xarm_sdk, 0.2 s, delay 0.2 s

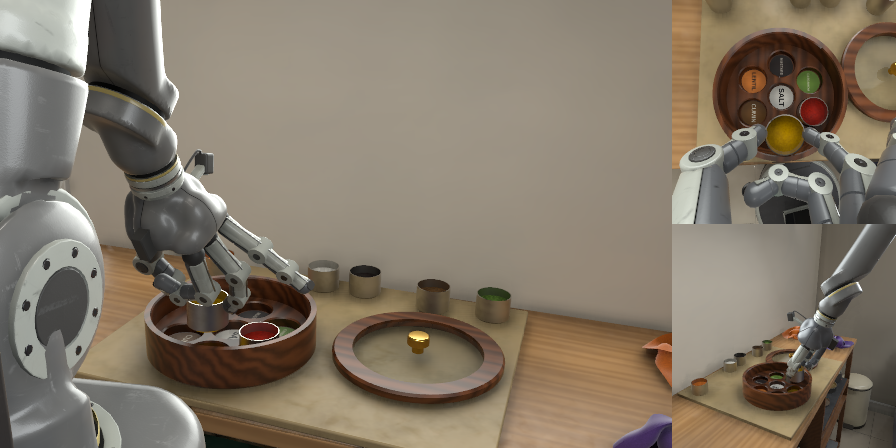R 541 30 119, 38 -14 -91, -26 -97 4, 45, tips 0 -34 175, 30 126 155, 0 34 178, -30 -25 119. Base. Camera -248 -234 498, 94 12 -33, 14 -99 3
arm.set_servo_cartesian([541.4, 29.6, 119.4, 177.7, -23.9, -13.9])
arm.set_gripper_position(253)
arm.move_thumb(0.0, -34.2, 175.3)
arm.move_index(30.3, 126.3, 155.3)
arm.move_middle(0.0, 34.4, 178.1)
arm.move_ring(-30.3, -25.3, 119.2)
base.move(0.0, 0.0, 0.0)

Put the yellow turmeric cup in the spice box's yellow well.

arm.set_servo_cartesian([540.5, 30.4, 108.2, 177.7, -23.9, -13.9])
arm.set_gripper_position(170)
arm.move_thumb(0.0, -27.1, 173.4)
arm.move_index(30.3, 126.0, 155.7)
arm.move_middle(0.0, 23.2, 175.4)
base.move(-0.2, 0.0, 0.0)
